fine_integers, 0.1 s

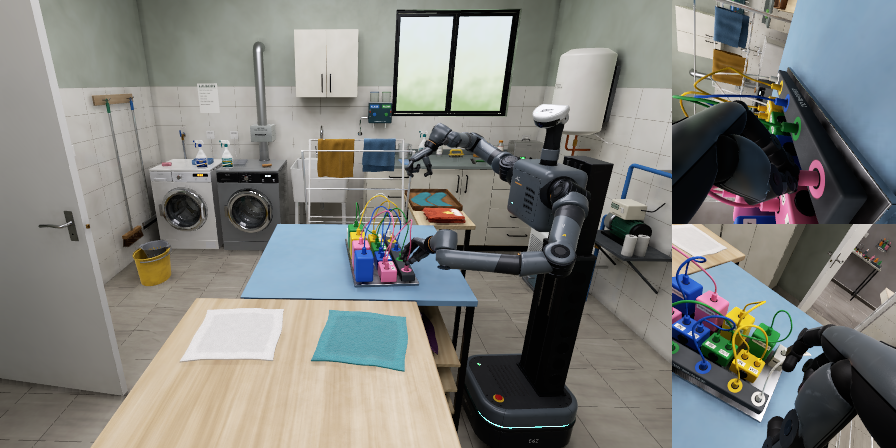R 514 -207 332, -3 15 -99, 100 2 -3, 31, tips 17 14 109, 27 79 110, 6 44 75, -13 40 67. L 621 152 81, 59 -20 -78, 9 98 -19, 0, tips 14 -38 124, 23 -47 124, 6 -49 125, -13 -48 121. Base. Camera 956 1526 736, -4 -94 -34, -100 4 0
51445,-20676,33162,-21161,-21494,-1263,3136,1687,1379,10923,2693,7932,10980,560,4397,7511,-1312,4037,6670,62126,15162,8096,349,24843,-2716,0,1437,-3768,12443,2349,-4728,12381,560,-4917,12485,-1264,-4792,12108,0,0,0

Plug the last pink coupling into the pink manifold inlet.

51367,-20701,33050,-21160,-21489,-1250,3139,1704,1365,10962,2684,7948,10984,560,4394,7447,-1331,4025,6628,62431,15601,5703,368,25108,-2564,0,1733,-4874,12138,2355,-4393,12302,560,-4558,12309,-1313,-4835,12105,10,0,-3
